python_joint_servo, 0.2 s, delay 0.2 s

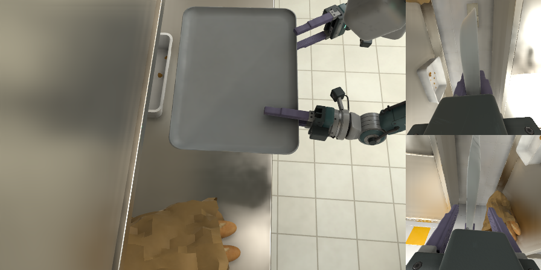R joints -43 -10 0 46 8 88 83, 86 -192 1249, 96 -26 0, 0 0 -100, 56. L joints -4 -2 -32 49 -28 46 108, 284 -88 1250, 62 -78 0, 2 2 100, 18. Torso joints 1039. Camera 620 149 2055, -21 -34 -92, -76 64 -6
right.servo_j([-0.752, -0.166, 0.005, 0.811, 0.147, 1.541, 1.444])
right.gripper.move(0.056)
left.servo_j([-0.065, -0.039, -0.560, 0.852, -0.485, 0.794, 1.883])
left.gripper.move(0.018)
torso.move(1.039)

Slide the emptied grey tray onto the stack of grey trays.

left.servo_j([-0.210, 0.004, -0.566, 0.967, -0.476, 0.823, 1.837])
left.gripper.move(0.012)
